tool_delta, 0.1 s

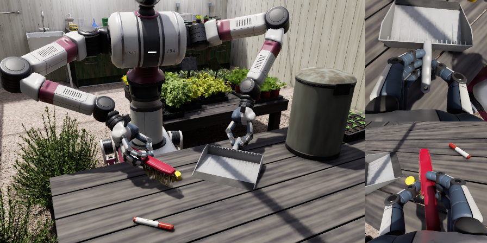R -122 519 923, 67 51 -54, -68 13 -72, 26, tips 0 -19 144, 23 8 143, 0 25 147, -23 15 144. L 220 562 1111, -25 76 -60, -92 0 39, 14, tips 0 18 144, 23 -11 146, 0 -14 146, -23 -7 146. Camera 608, 0 39 92, 100 0 0

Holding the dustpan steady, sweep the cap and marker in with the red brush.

R501498502496501503485t500517493i500500500m500477492r500494498 L501503501487499514486t500482492i500508498m500512495r500507497
